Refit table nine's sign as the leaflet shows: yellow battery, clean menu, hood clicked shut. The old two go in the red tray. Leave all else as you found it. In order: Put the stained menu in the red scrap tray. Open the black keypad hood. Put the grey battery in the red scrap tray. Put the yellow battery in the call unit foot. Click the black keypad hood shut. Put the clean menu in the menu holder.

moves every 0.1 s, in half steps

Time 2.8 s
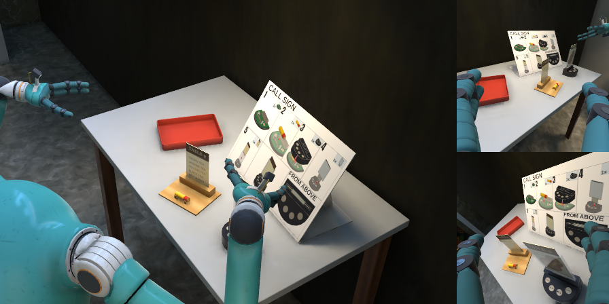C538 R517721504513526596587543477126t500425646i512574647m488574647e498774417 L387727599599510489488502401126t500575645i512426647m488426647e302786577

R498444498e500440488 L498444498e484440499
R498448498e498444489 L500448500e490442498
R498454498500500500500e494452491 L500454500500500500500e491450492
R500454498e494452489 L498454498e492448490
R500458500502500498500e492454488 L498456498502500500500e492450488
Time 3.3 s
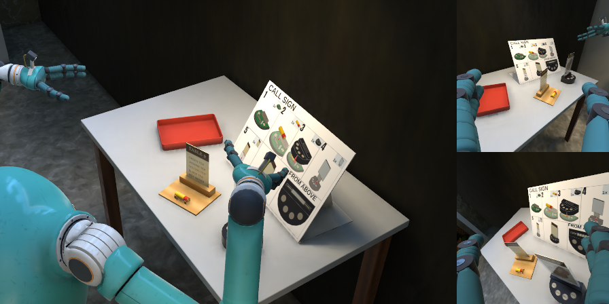C538 R516707504512526596587543477126t500425646i512574647m488574647e497758414 L386714598599510489488502401126t500575645i512426647m488426647e299770576

R498460500e490454488 L498458500e492452486
R498460498500500500500e490452486 L500462500e493452484
R500462500e490450486 L500464500e491452482
R502470502498500502500e489452484 L502470502498500500500e490452480
R504484503e483458481 L503484505498500502500e488458475
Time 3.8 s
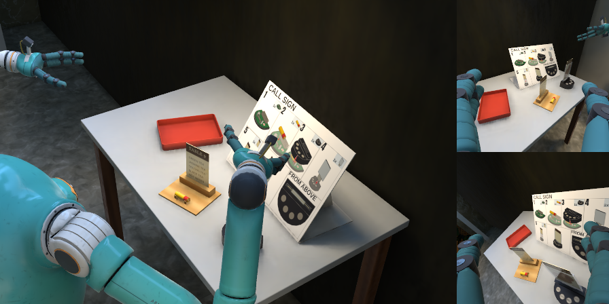C538 R516696504512525596587543477126t500425646i512574647m488574647e494745410 L386702598599510488488502401126t500575645i512426647m488426647e297756572

R505502505498500502500e487476481 L505504507497500504500e489476482
R503510505497500504500 L503510505e491492492
hold
R500494500
hold
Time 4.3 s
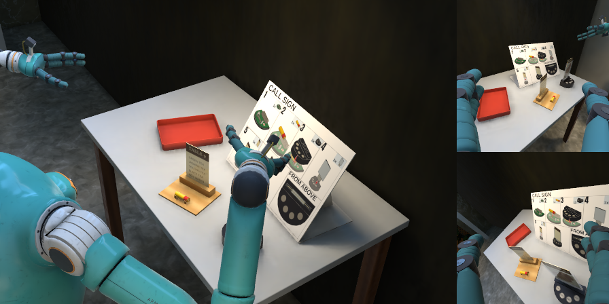C538 R517698505512527596587544477126t500425646i512574647m488574647e493742408 L387704599599511488488501401126t500575645i512426647m488426647e295753569

hold
B503498494
L500498500 B510495482
B519490466
B527485452
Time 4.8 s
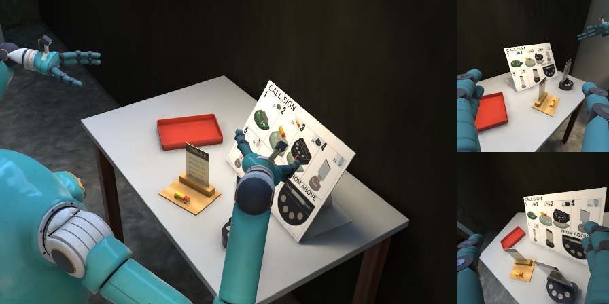C538 R524697497519527594585544470126t500425646i512574647m488574647e493742404 L402704601598511481481501402126t500575645i512426647m488426647e305753576

B533481441
R504500501500500500500 B536478435
B536478433
B534479436
B531481442
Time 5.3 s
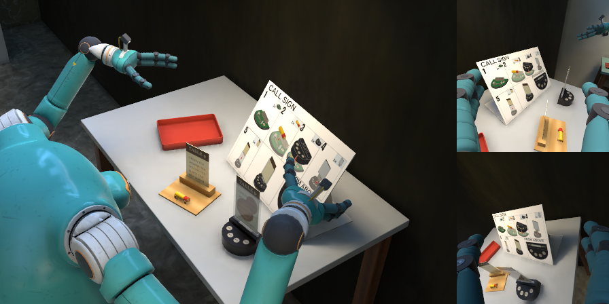C538 R547697470540527588576544452126t500425646i512574647m488574647e495742384 L450704599591511460459501409126t500575645i512426647m488426647e354753597

B526485452
B518490466
B510495482
R492496498
hold
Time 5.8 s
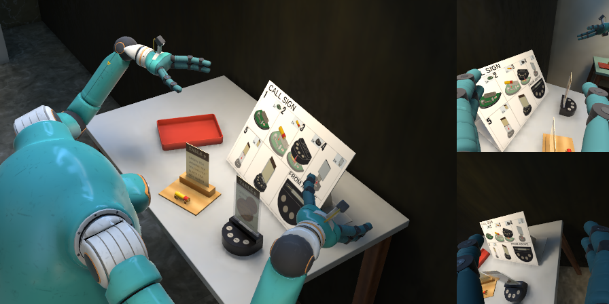C538 R555697455549527583570544444126t500425646i512574647m488574647e494742376 L473704594586511450449501414126t500575645i512426647m488426647e377753603

hold
hold
hold
hold
hold
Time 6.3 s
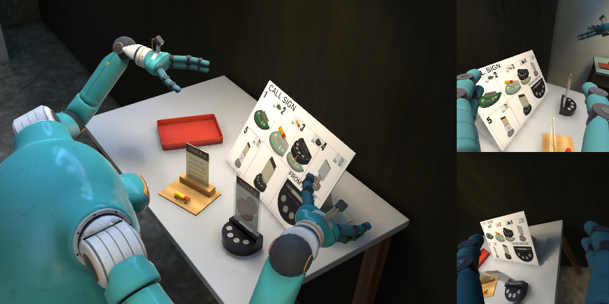C538 R554697455549527583570544444126t500425646i512574647m488574647e494742376 L473704594586511450450501414126t500575645i512426647m488426647e377753602

R495514507498492498500t500504500i500496500m500496500 L508506481505502505500t500496500i500504500m500504500
R489530516497484493500t500512500i500488500m500488500 L520512459512504512500t500488500i500512500m500512500
R483546523498476491500 L530516439517506518500t500488500i500512500m500512500
R478554528496470491500t500507500i500499500m500499500 L535522423520508522500t500490500i500511500m500511500
R476558532494468489500t500506502i500496501m500496501 L539524416522508525500t500493500i500511500m500511500
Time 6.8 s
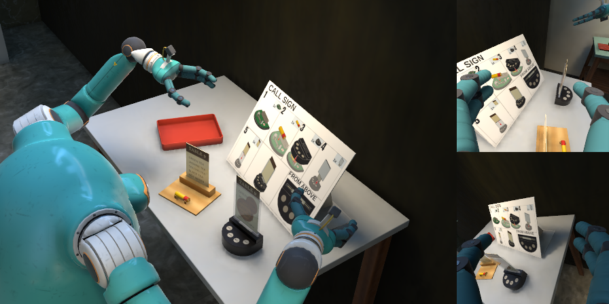C538 R550708461533527590583537459111t500437646i512565647m488565647e492749379 L479709578580531449445505417105t500562646i512440647m488440647e380747606

R475560534494468487500t500498500i500497500m500497500 L539524416522508525500t500494500i500511500m500511500
R476562532494466489500t500500499i500497499m500497499 L539526416522508525500t500494500i500511500m500511500
R476560532494466489500t500501498i500498499m500498499 L539524414524508525500t500494500i500511500m500511500e582448510
R475560534496466489500t500509501i500495501m500495501 L541524412524508525500t500493500i500511500m500511500
R477562534494468489500t500522502i500484502m500484502 L541526412522508525500t500492500i500511500m500511500
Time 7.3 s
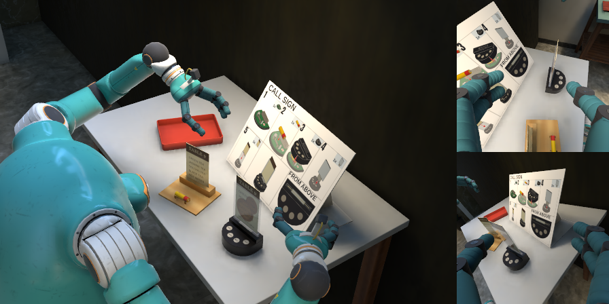C538 R542726471506529596596525486100t500441646i512559647m488559647e490758385 L490717554565560453437509423079t500553646i512456647m488456647e400732610

R477562534494468489500t500502500i500497500m500497500 L539526414521508527500t500492500i500512500m500512500
R475560534494468489500t500494499i500504499m500504499 L539524416524508525500t500491500i500512500m500512500
R476560532494466489500t500488498 L539524416522508525500t500491500i500512500m500512500
R477560534494466489500 L536522419520508522500t500491500i500512500m500512500
R477558534494468489500 L529518436517506518500t500490500i500506500m500506500
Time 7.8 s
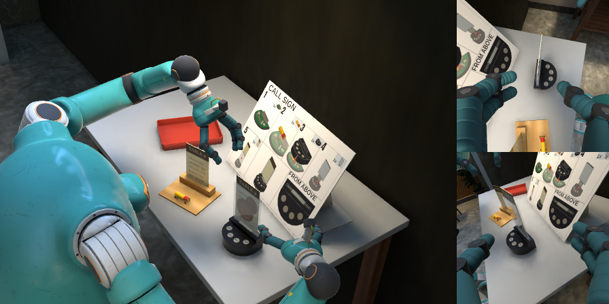C538 R535743481479535591598514517103t500439646i512559647m488559647e492762393 L500724532546581464429509430050t500540646i512473647m488473647e428718601

R475560534494468487500e514514535 L518512457512504512500t500488500i500506500m500506500
R475560536494466487500 L510506480t500488500
R474560538494466489500 Lt500497499i500504499m500504499
R475558536494468489500 Lt500488496i500510497m500510497
R477560536494468489500 L498500500500502500500t500497499i500502499m500502499
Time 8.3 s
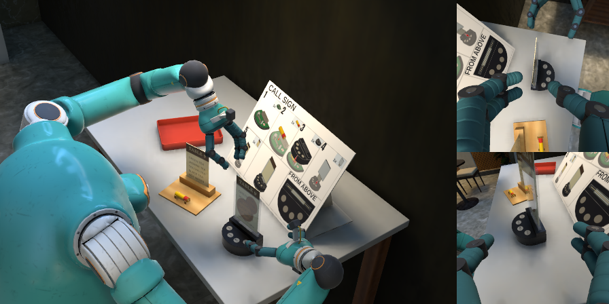C538 R528758490458542581590505544103t500439645i512560647m488560647e497765402 L502725528542584467428508431033t500528645i512479646m488479646e435715596

R477558536494468489500 Lt500488497i500507498m500507498
R477554534494470489500 L500500500500500500500t500500502i500495502m500495502
R483544527496478491500
R486530518497484493500
R494516509
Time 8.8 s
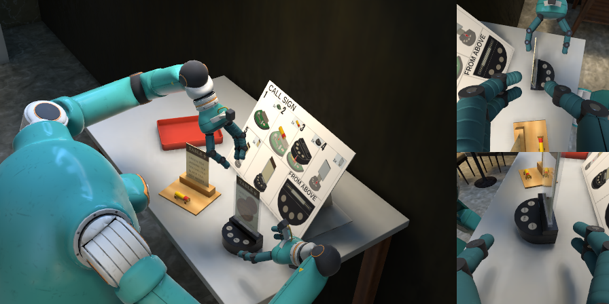C538 R522771497444549566576500565103t500439645i512560647m488560647e500766411 L502726528542584467428508431029t500524646i512478647m488478647e435715596

Li500499500m500499500
hold
hold
R492510511 L507520495
R484520521500498500500 L516540489
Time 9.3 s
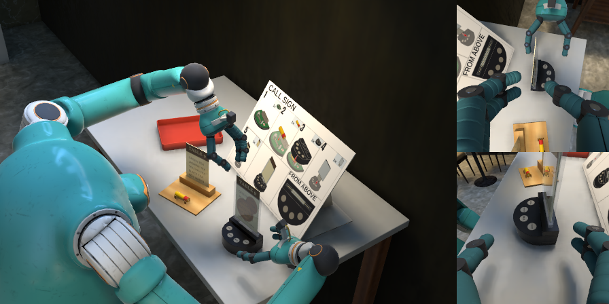C538 R520774499443550566576500565103t500439645i512560647m488560647e500766412 L503729527542585467428508431030t500524646i512477647m488477647e435716596

R480528531 L521548484
R477526532 L522546482
R474526532 L518540483e507530483
R476522528 L514532489e507524487
R479518523 L509516494
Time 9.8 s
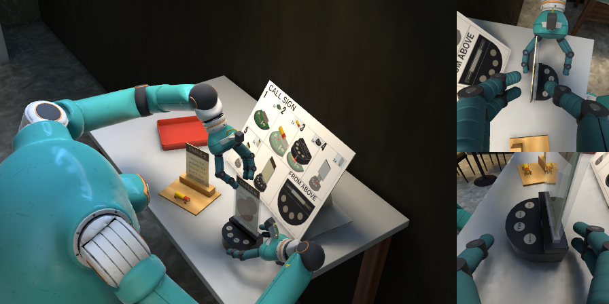C538 R514781508443550565575500566103t500439645i512560647m488560647e497770416 L508739523542585467428508431030t500524646i512477647m488477647e438723592

R482516519 L502508498
hold
R497502504
L500500500
hold
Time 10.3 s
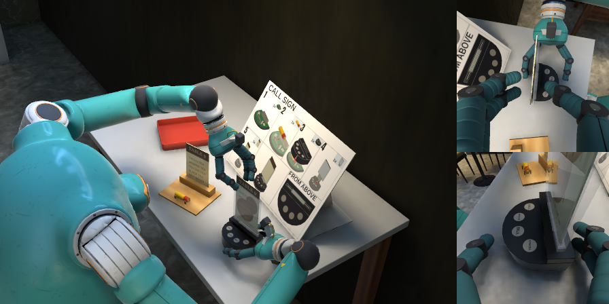C538 R512782510443550565575500566103t500439645i512560647m488560647e496771418 L508739523542584466428508431030t500524646i512477647m488477647e438724592

Rt500506500i500497500m500497500 Lt500495500i500505500m500505500
Ri500496500m500496500 Lt500494500i500506500m500506500
Ri500496500m500496500 Lt500494500
Ri500496500m500496500 Lt500494500i500506500m500506500
Ri500496500m500496500 Lt500494500i500506500m500506500
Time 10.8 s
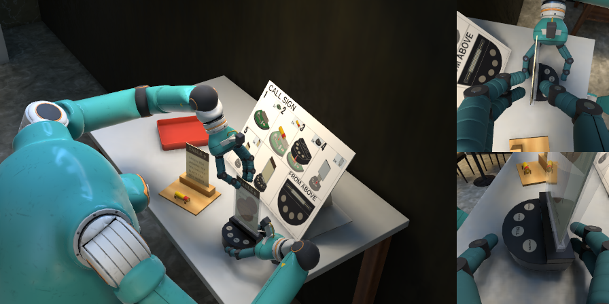C538 R512782510443550565575500566093t500445645i512555647m488555647e496771418 L508739523542584466428508431016t500517646i512484647m488484647e438724592

Rt500501500i500496500m500496500 Lt500494500i500506500m500506500
Rt500502500i500495500m500495500 Lt500494500i500506500m500506500
Rt500503500i500495500m500495500 Lt500494500i500506500m500506500
Rt500503500i500495500m500495500 Lt500494500i500506500m500506500
Rt500503500i500495500m500495500 Lt500495500i500506500m500506500
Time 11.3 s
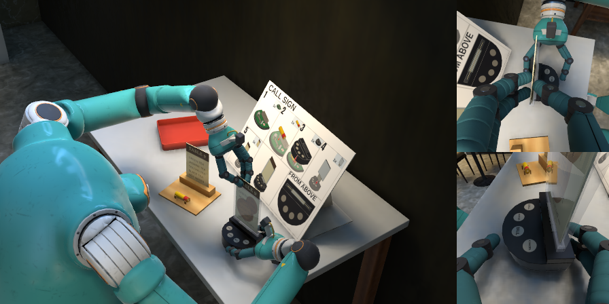C538 R512782510443550565575500566084t500448645i512549647m488549647e496771418 L508739523542584466428508431000t500508646i512492647m488492647e438724592

Rt500503500i500495500m500495500 Lt500491496i500508497m500508497
Rt500503500i500495500m500495500 Lt500480489i500516492m500516492
Rt500504500i500499500m500501500 Lt500471480i500523486m500523486
Rt500504500i500501500m500501500 Lt500471479i500523486m500523486
Rt500504500i500501500 Lt500470480i500524486m500524486
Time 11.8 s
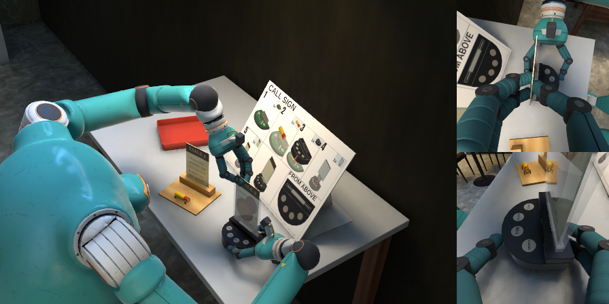C538 R512782510443550565575500566077t500452645i512547647m488547647e496771418 L508739523542584466428508431000t500505645i512494646m488494646e438724592

Rt500504500
Rt500499500 Lt500471481
Rt500512500i500489500m500489500
Rt500525496i500479498m500479498
Rt500535492i500472496m500472496
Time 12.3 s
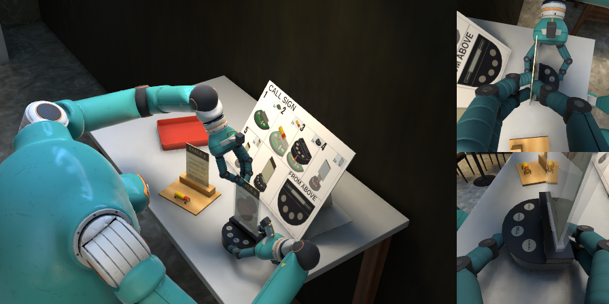C538 R512782510443550565575500566072t500455646i512545647m488545647e496771418 L508739523542584467428508431000t500505645i512494646m488494646e438724592

hold
R500498500t500536491i500470495m500471495e497504506 L500504500
R500496500 L500510500
R500494500 L500512500
R500490500 L500514500
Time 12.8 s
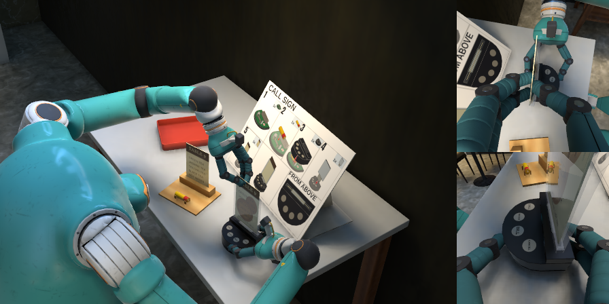C538 R512781510443550565575500566071t500456645i512544647m488545647e496772418 L508740523543584466428509431000t500505645i512494646m488494646e437724592

R500490500 L500516500
R500488500
R500486500 L500516500
R500484500
L500518498
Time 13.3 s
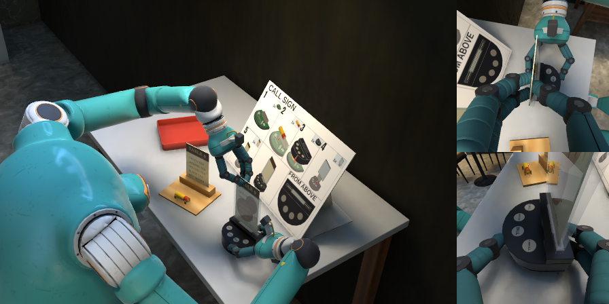C538 R512781509443551565576502565071t500456645i512544647m488545647e496771418 L508740524543584466428509431000t500505645i512494646m488494646e437724592

R502482502
R501482504
R501480504
hold
L498518498
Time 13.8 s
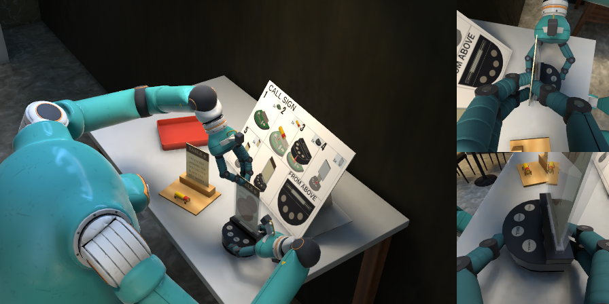C538 R512780509443551564576502565071t500456645i512544647m488545647e497771418 L508740524543584466428509431000t500505644i512494646m488494646e437724593

L498498498
R499482506 L501476496
R499480504 L500468498
R498480502 L497468504
R495480505 L492470509
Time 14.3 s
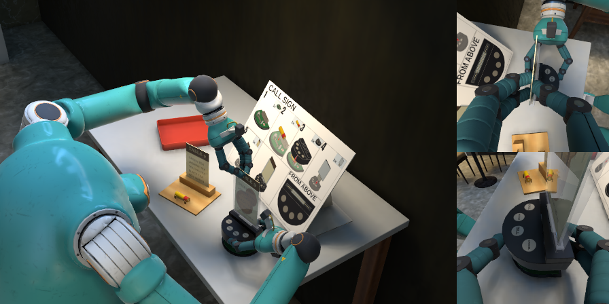C538 R512775510443550565575500566071t500456645i512544647m488545647e498770418 L507732524542584467428509431000t500505645i512494646m488494646e439719592

R492480511 L492474509
R493488507 L495484505
hold
hold
L500500500
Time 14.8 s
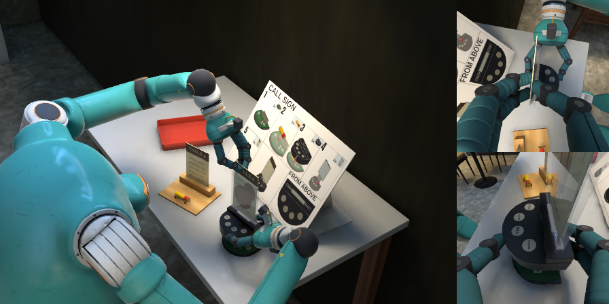C538 R511773511443550565575500566071t500456645i512544647m488545647e498770419 L507730525542584467428509431000t500505645i512494646m488494646e438717593

L500496500
Rt500535491i500472495 L500476500
L500452500t500472481i500523487m500523487
Rt500534492m500473496 L500426500
L500408500t500473483i500523488m500523488
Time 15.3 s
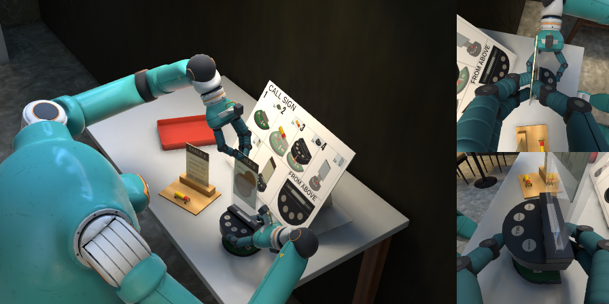C538 R511773511443550565575500566071t500456645i512544647m488545647e498770419 L507717525542584467428509431000t500505645i512494646m488494646e440711592

L500398500
L500400500
L501412506500496502500e512442480
L503430517502488502500
R504498501500502500500t500533493i500473496 L507468530506478501500
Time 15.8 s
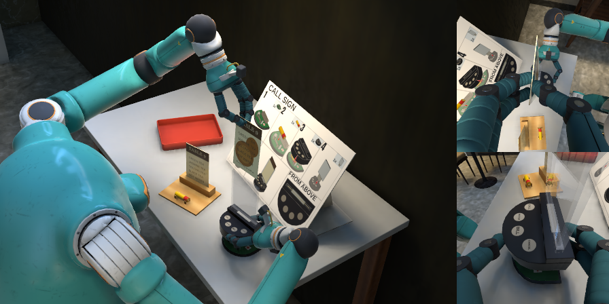C538 R511773511443550565575500566071t500456645i512544647m488545647e498770419 L507694528543585470433508427000t500505645i512494646m488494647e443693587

R506494499500504500500 L511500541508468502500e484474511
R513488498500508500500 L512516545507466503500e476474518
R521482498500514500500 L511516547508464502500
R533472496500518500500 L511518547508464502500
R544464494500520498500 L511520547507466503500
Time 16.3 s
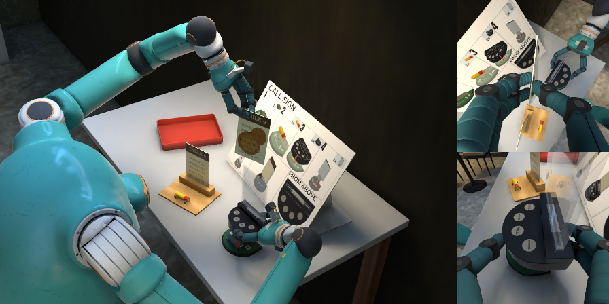C538 R517768511451550572583500556071t500456645i512544647m488545647e499769417 L510698541547588492460513409000t500505645i512494646m488494647e439688591

R552458494502520498500 L507520548507466503500e489488506
R554454494502520500500 L502522551509464504500e480476510
R556452494500520500500 L497522557509464504500e479480512
R556454494500520500500 L495526560507466503500e483494515
R550458495500520500500 L490528563508466502500e476488518
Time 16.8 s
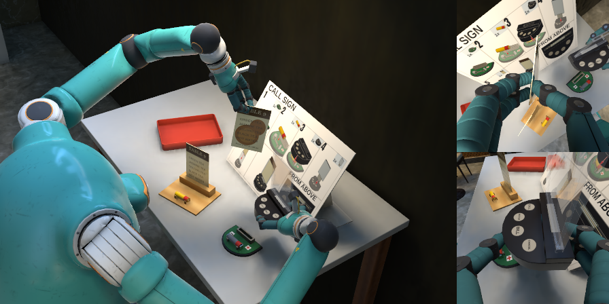C538 R533756509466550580592500539071t500456645i512544647m488545647e505763416 L510705557543589514491519402000t500505645i512494646m488494647e435684594

R542466496500520500500 L488530565508466502500e472484517
R529474497502518500500 L481530568507466503500
R519484498502512500500 L476534573507464503500
R509492498500506500500 L473538578507464503500e468494520
L470538580509466504500e466490520
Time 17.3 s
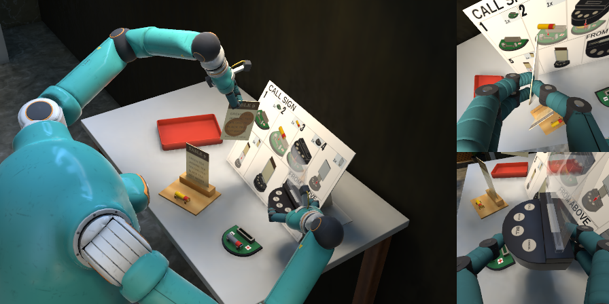C538 R539751509475550583596500528071t500456645i512544647m488545647e507760415 L505713576534588532521526406000t500505645i512494646m488494647e426682599

L468536579509466504500
L468540581507464503500
L468538581507464503500
L468538579507466503500
L467538575507466503500e479504512
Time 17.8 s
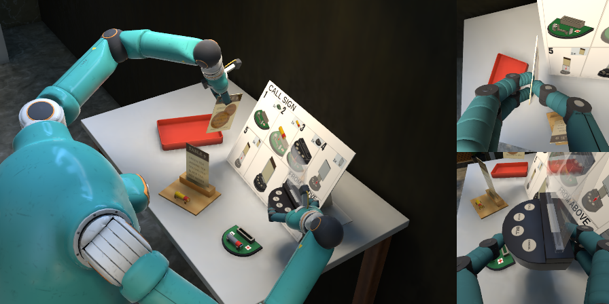C538 R539750509476550583596500528071t500456645i512544647m488545647e507760415 L495725601516586549552534422000t500505645i512494646m488494647e419686604

L466536571507466503500e482494507
R500500500 L467532565509466504500e487500506
L466528561510464502500e491506504
L465532556507464503500e493500503
L464528550507466503500e494494501
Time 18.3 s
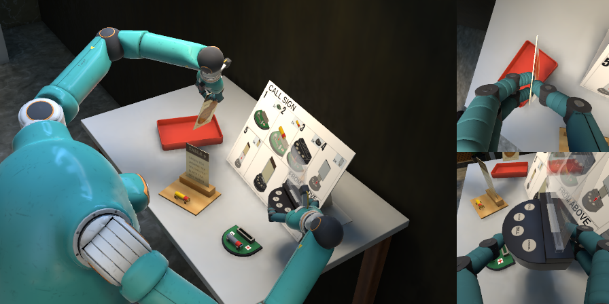C538 R539751509476550583596500528071t500456645i512544647m488545647e506760415 L484734618495582557573542446000t500505645i512494646m488494647e415685606

L463524544507466503500e498498502
L462520538508466502500e500492498
L463522532507466503500e503486494
L462516529509466504500e503486494
L460520527507464503500e505492495
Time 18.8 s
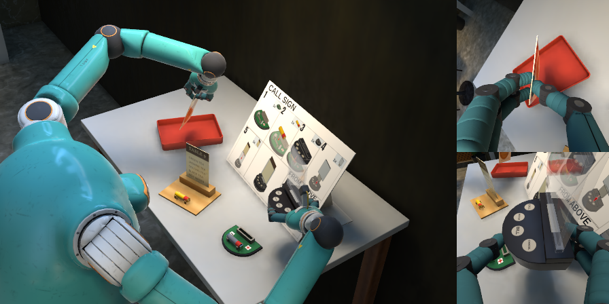C538 R539751509476550583596500528071t500456645i512544647m488545647e507760415 L473740628474577558585547476000t500505645i512494646m488494647e415683605

L460518527507464503500e505492495
L463514525508466502500e505490495
L465518524507470503500e507496495
L472512519506476503500e505496495
L479508512504482501500e505496497
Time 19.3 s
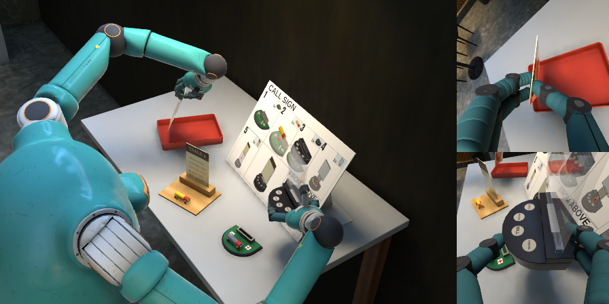C538 R539750509476550583596500528071t500456645i512544647m488545647e507760415 L463743634456573553587549504000t500505645i512494647m488494647e417681604

L489506506502490500500
hold
hold
hold
hold
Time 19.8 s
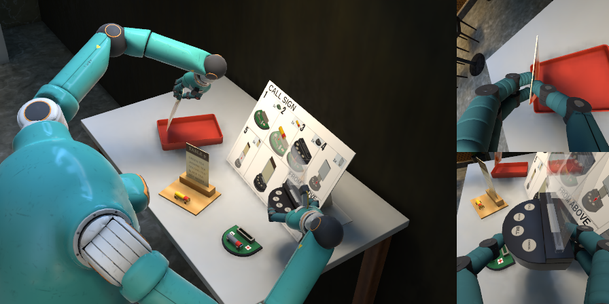C538 R539751509476550583596500528071t500456645i512544647m488545647e507760415 L462744635455573552587549507000t500505645i512494646m488494647e417681604

hold
L500514502
L499528504
L499538504
L500540500500502500500
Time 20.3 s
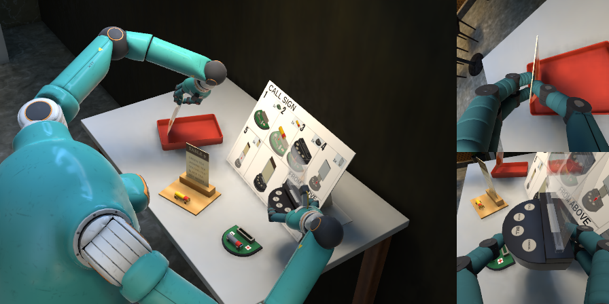C538 R539751509476550583596500528071t500456645i512544647m488545647e507760415 L462750636455572552587549507000t500505645i512494646m488494647e418684605

L498536500
L500526500
L500516500
hold
hold
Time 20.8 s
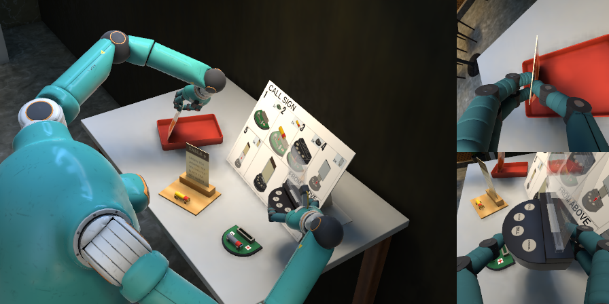C538 R539751509476550583596500528071t500456645i512544647m488545647e507760415 L462755635455572552587550506000t500505645i512494646m488494647e419687605

hold
Lt500486493i500512495m500512495
Lt500499500i500501500m500501500
Lt500501500i500499500m500499500
Lt500502500i500497500m500497500
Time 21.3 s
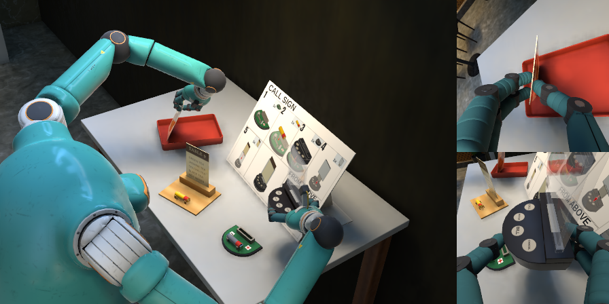C538 R539751509476550583596500528071t500456645i512544647m488545647e507760415 L462755635455572552587550506000t500507646i512492647m488492647e419687605

Lt500503499i500497499m500497499
Lt500508499i500492499m500492499
Lt500513500i500489500m500489500
Lt500511500
Li500494500m500494500
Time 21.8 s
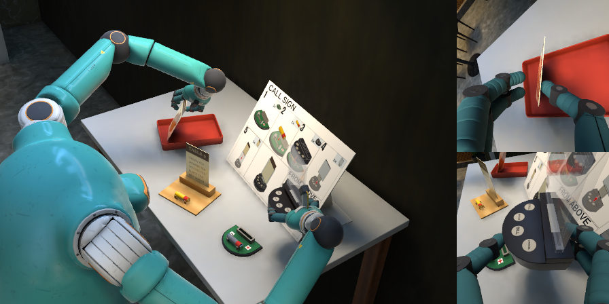C538 R539751509476550583596500528071t500456645i512544647m488545647e507760415 L462755635455572552587550506019t500519645i512482647m488482647e419687605

Lt500502500
L508510500
L520528500
L533544500
L541554500
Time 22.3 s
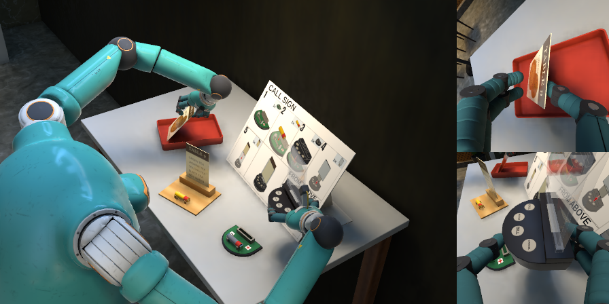C538 R539751509476550583596500528071t500456645i512544647m488545647e507760415 L468762636455572552587550506024t500521645i512480646m488480646e423691603

L543558500
L539562499
L535556501
L535542501
L537518499
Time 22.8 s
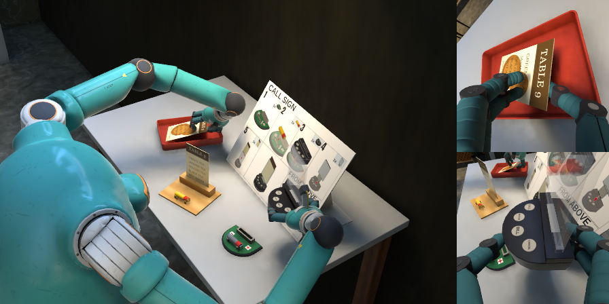C538 R539751509476550583596500528071t500456645i512544647m488545647e507760415 L478776636455572552586550506024t500521645i512480646m488480646e436704596

L541492500
L536468491498504500500
L527452475496512501500
L520458457493522505500
L513482443491530506500
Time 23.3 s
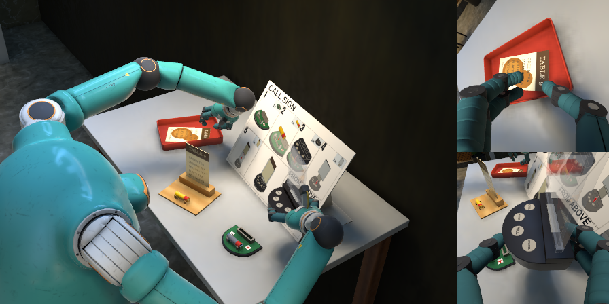C538 R539750509476550583596500528071t500456645i512544647m488545647e507760415 L487768629460574554585552494024t500521645i512480646m488480646e440701592

L509498434491534506500
L507500434491534506500
L509500434488532508500
L509500434488532508500
L509502432489532506500
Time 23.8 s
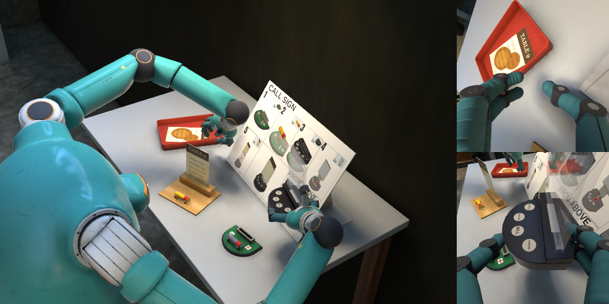C538 R539751509476550583596500528071t500456645i512544647m488545647e507760415 L489768610473577558574555462024t500521645i512480646m488480646e438695593

L509502434489534506500e503482493
L509500434490534508500
L509500434490532508500
L509504434488532508500
L509500434489534506500
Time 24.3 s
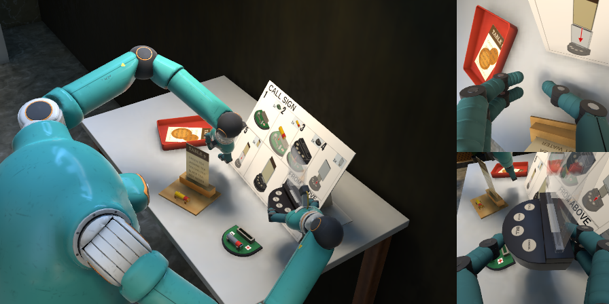C538 R539751509476550583596500528071t500456645i512544647m488545647e506760415 L492768592486581557554554436024t500521645i512480646m488480646e440691591

L509500434489532506500
L509500434488532508500
L509502434488534508500
L508502436489534506500
L509500434489532506500
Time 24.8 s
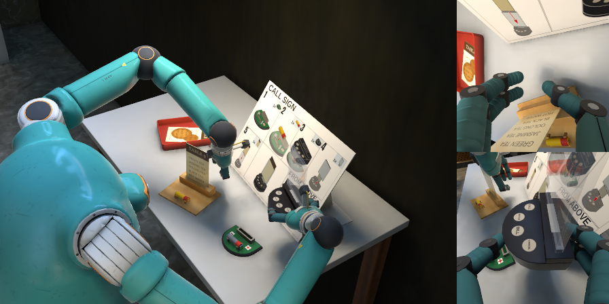C538 R539751509476550583596500528071t500456645i512544647m488545647e506760415 L494769573498586551526549417024t500521645i512480646m488480646e442690588

L509500434490532508500
L508502436490534508500
L509502434489534506500
L509500434489532506500
L509500434488532508500
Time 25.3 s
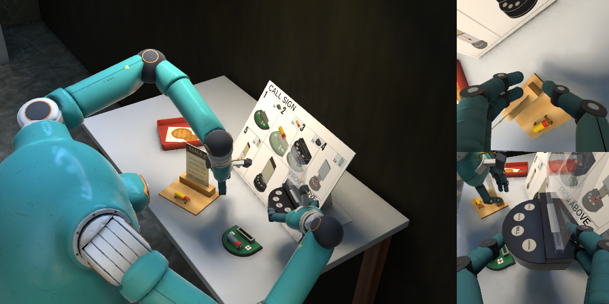C538 R539751509476550583596500528071t500456645i512544647m488545647e506760415 L497769557506590542498543410024t500521645i512480646m488480646e446690583

L510500437488534508500
L510502437489534506500
L509502434489534506500
L509502434490534508500
L510500437488532508500
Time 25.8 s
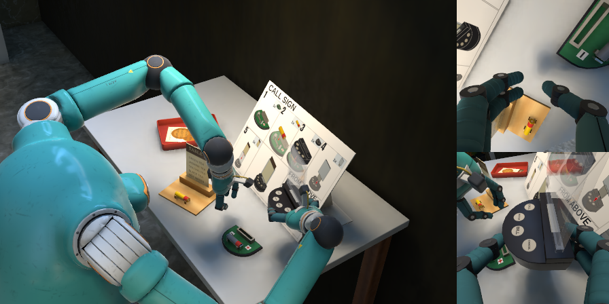C538 R539751509476550583596500528071t500456645i512544647m488545647e506760415 L500770536511595529462531413024t500521645i512480646m488480646e450691578

L510500437489532506500
L508502436489534506500
L509502434489534506500e517504473
L510502437491532506500
L510500439491532506500
